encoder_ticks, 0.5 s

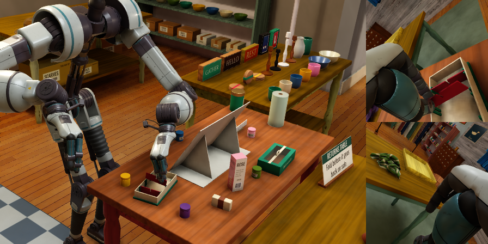R joints -12 77 32 121 34 -62 54, 614 -608 253, 27 -21 -94, 88 -35 33, 30, tips 21 23 153, 22 93 155, 8 54 93. L joints 65 9 -61 93 35 -60 -3, 698 -249 69, 27 -6 -96, -40 90 -17, 0, tips 21 -49 152, 25 -67 155, 9 -55 79. Torso joints 509. Base. Camera 1599 -1420 1039, -52 73 -44, 80 60 6
1916,2921,2409,3422,2431,1340,2663,30,21,23,153,22,93,155,8,54,93,2793,2152,1357,3101,2444,1370,2016,0,21,-49,152,25,-67,155,9,-55,79,509,0,0,2048

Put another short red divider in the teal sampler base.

1916,2921,2410,3422,2431,1340,2663,30,21,22,153,22,93,155,9,54,93,2795,2154,1350,3091,2450,1382,2015,0,23,-55,151,26,-62,153,9,-55,79,509,0,0,2048
